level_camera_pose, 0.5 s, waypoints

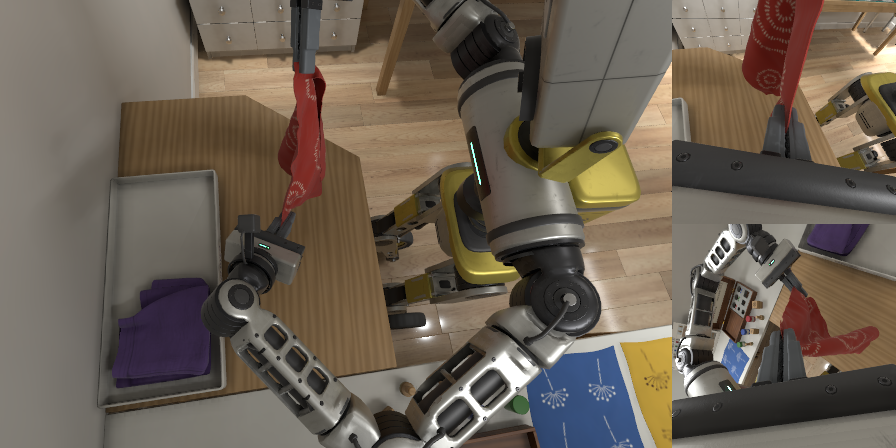R -10 385 354, -2 75 -67, -69 47 55, 2. L -36 607 215, 29 53 79, 94 0 -35, 2. Base. Camera 1688, 8 94 32, 100 -8 0
R497596338498575433431547555002 L491652304529553579594500465002 B500500500

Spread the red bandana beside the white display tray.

R489600340493573432434548558000 L486647295514566574597504478000
